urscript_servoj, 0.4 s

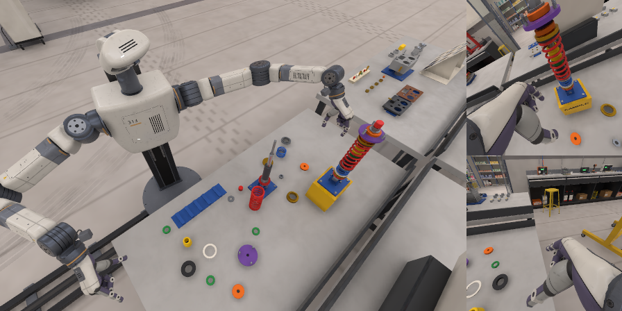R joints 56 69 -56 111 61 -49 77, 594 -272 196, 20 57 -80, 94 -34 0, 72, tips 15 -12 123, 15 106 124, 6 43 74, -10 40 66, -21 39 60. L joints 127 80 -109 58 96 -71 0, 522 687 325, 6 -16 -98, -94 -35 0, 47, tips 15 -4 124, 15 -89 125, 6 -44 74, -10 -40 66, -21 -39 59. Torso joints 597. Base. Camera 852 -33 987, -51 32 -80, 51 86 3
servoj([0.9785, 1.2117, -0.9692, 1.9401, 1.0642, -0.8532, 1.3382]) # right
rq_move(64) # right
set_thumb([0.015, -0.012, 0.123]) # right
set_index([0.015, 0.106, 0.124]) # right
set_middle([0.006, 0.043, 0.074]) # right
set_ring([-0.010, 0.040, 0.066]) # right
set_little([-0.021, 0.039, 0.060]) # right
servoj([2.2104, 1.3967, -1.8998, 1.0141, 1.6832, -1.2446, -0.0020]) # left
rq_move(130) # left
set_thumb([0.015, -0.004, 0.124]) # left
set_index([0.015, -0.089, 0.125]) # left
set_middle([0.006, -0.044, 0.074]) # left
set_ring([-0.010, -0.040, 0.066]) # left
set_little([-0.021, -0.039, 0.059]) # left
set_torso([0.597])
set_base([0.000, 0.000, 0.0000])

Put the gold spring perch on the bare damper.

set_index([0.016, 0.106, 0.124]) # right
set_middle([0.006, 0.044, 0.074]) # right
servoj([2.1178, 1.5428, -1.9290, 1.3481, 1.5693, -1.0533, 0.4283]) # left
rq_move(123) # left
set_thumb([0.015, -0.003, 0.124]) # left
set_index([0.015, -0.091, 0.125]) # left
set_ring([-0.010, -0.040, 0.065]) # left
set_little([-0.021, -0.039, 0.058]) # left
set_base([0.000, 0.000, -0.0002])
